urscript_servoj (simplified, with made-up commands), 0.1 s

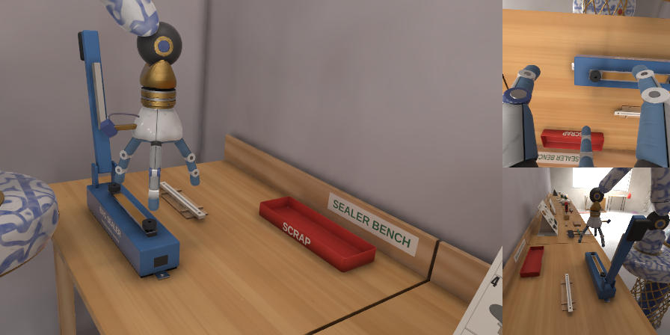R joints 23 10 6 129 -4 41 -76, 376 -105 169, -2 -2 -100, 46 89 -3, 142, tips 0 -82 147, 71 41 147, -71 41 147. Torso joints 577. Base. Camera 57 -813 490, 57 75 -33, 81 -57 9
servoj([0.4018, 0.1827, 0.1101, 2.2499, -0.0734, 0.7209, -1.3327])
rq_move(0)
set_thumb([0.000, -0.082, 0.147])
set_index([0.071, 0.041, 0.147])
set_middle([-0.071, 0.041, 0.147])
set_torso([0.577])
set_base([0.000, 0.000, 0.0000])

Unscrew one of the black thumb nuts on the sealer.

servoj([0.4450, 0.2014, 0.1917, 2.2987, -0.0629, 0.6547, -1.2579])
set_base([0.000, 0.000, 0.0001])
